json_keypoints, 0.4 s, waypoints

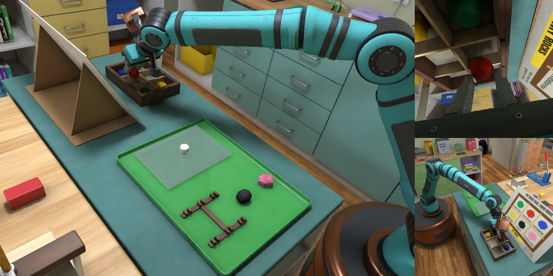R 909 -568 73, 32 -51 -80, 85 53 0, 32. Base. Camera 910 406 600, -22 -74 -63, -98 18 12
{"arm": {"points": [870.9, -507.0, 169.2, 886.9, -581.8, 73.3, 930.8, -554.6, 73.2]}, "base": [0.0, 0.0, 0.000]}

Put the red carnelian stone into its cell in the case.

{"arm": {"points": [870.8, -506.2, 136.5, 900.0, -572.9, 40.5, 917.4, -562.1, 40.5]}}
